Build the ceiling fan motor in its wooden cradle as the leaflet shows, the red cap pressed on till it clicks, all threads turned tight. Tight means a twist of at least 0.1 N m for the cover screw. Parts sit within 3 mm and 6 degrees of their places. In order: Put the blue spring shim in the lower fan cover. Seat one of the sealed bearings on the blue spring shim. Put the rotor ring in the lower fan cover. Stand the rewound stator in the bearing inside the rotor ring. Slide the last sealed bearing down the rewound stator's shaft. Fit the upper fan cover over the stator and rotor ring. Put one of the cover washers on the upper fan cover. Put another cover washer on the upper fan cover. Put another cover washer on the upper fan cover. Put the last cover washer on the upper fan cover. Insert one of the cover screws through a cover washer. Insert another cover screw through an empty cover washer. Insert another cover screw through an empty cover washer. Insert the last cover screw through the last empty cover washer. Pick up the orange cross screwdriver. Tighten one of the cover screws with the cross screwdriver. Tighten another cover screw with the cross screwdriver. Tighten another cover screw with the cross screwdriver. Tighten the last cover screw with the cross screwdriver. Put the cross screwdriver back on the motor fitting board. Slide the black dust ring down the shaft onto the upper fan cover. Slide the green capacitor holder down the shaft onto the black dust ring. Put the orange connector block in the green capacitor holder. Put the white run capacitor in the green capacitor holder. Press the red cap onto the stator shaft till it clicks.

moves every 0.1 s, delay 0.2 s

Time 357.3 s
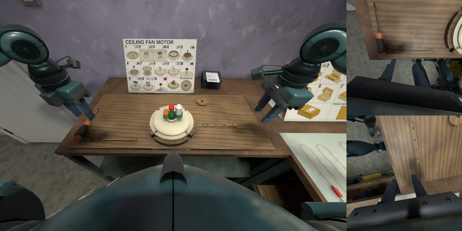C548 R574574317500600500501500600040e628535267 L424574317500600499597500474044e371518264 E500548

hold
hold
hold
hold
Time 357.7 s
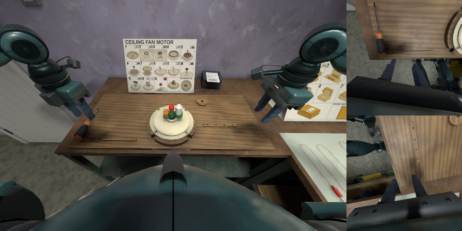C548 R574574317500600500501500600040e628535267 L424574317500600500596500474044e371518264 E500548

hold
hold
hold
hold
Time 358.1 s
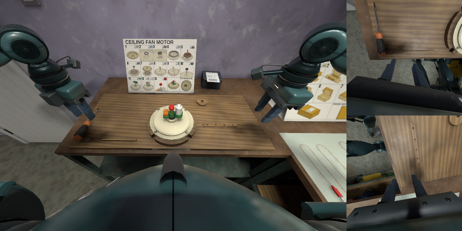C548 R574574317500600500501500600040e628535267 L424574317500600500596500474044e371518264 E500548

done
